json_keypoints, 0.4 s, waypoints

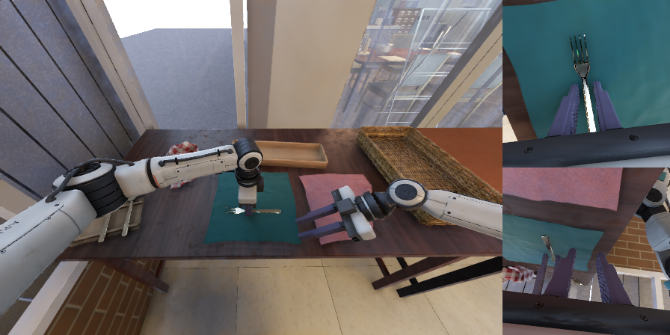R 378 -150 56, 1 75 -66, -100 2 0, 34. L 468 8 16, 4 0 -100, 100 -2 4, 24. Base. Head 0 45. Camera 152 0 532, 71 0 -70, 0 -100 0
{"right": {"points": [375.9, -240.6, 134.9, 404.8, -150.7, 55.9, 350.5, -149.9, 55.7]}, "left": {"points": [463.7, 8.4, 136.1, 490.2, 7.8, 17.0, 446.4, 8.4, 15.3]}, "base": [0.0, 0.0, 0.000], "head": [-0.002, 0.778]}

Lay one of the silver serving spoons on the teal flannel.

{"right": {"points": [375.9, -240.5, 134.9, 404.8, -150.7, 56.0, 350.5, -149.8, 55.8]}, "left": {"points": [463.7, 12.9, 152.4, 490.2, 12.7, 33.3, 446.4, 12.6, 31.6]}}
